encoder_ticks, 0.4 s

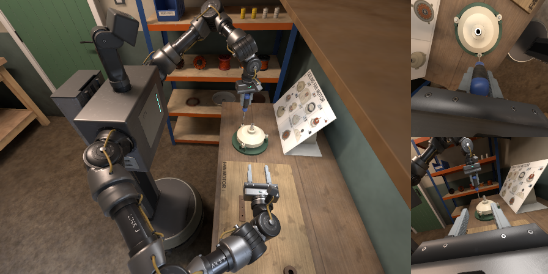R joints 73 53 -91 95 0 48 -108, 550 -149 1011, 0 100 -1, 100 0 0, 50. L joints 128 28 -127 105 -65 28 -94, 522 249 1017, 0 0 -100, -97 -24 0, 29. Torso joints 681. Base. Camera 421 -573 1628, -10 68 -73, 99 10 -4
2874,2646,1017,3126,2048,2592,821,50,3507,2366,604,3239,1307,2365,975,29,681,0,0,2048

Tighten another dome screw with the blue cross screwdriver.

2873,2644,1016,3123,2048,2593,819,50,3497,2369,617,3236,1294,2361,481,0,683,0,0,2048
